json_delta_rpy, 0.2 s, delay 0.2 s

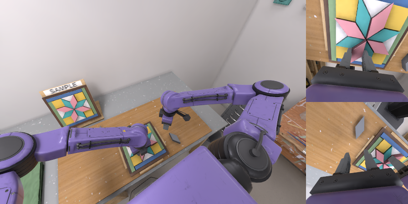R 340 -280 136, 1 0 -100, -66 75 0, 42. L 310 -94 68, 0 0 -100, -7 -100 0, 33. Base. Camera 115 -42 719, 53 -34 -77, -54 -84 0

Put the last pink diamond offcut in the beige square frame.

{"left": {"position": {"x": 0.0, "y": -0.3, "z": -0.1}, "grip": 0.51}}
